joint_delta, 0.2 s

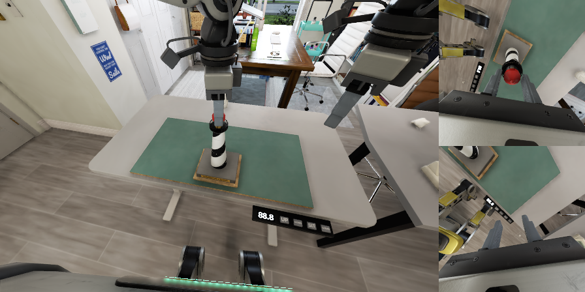R joints 124 53 -102 114 -65 96 7, 371 -211 292, 1 0 -100, 80 -61 0, 43. L joints 128 15 -116 96 -54 74 163, 412 28 249, 0 0 -100, 100 10 0, 42. Torso joints 334. Base. Head 4 49. Camera 118 5 470, 65 4 -75, 7 -100 0

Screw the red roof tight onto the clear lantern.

R500501500500500500500500 L503498497499504498523500 B500500500 E500500
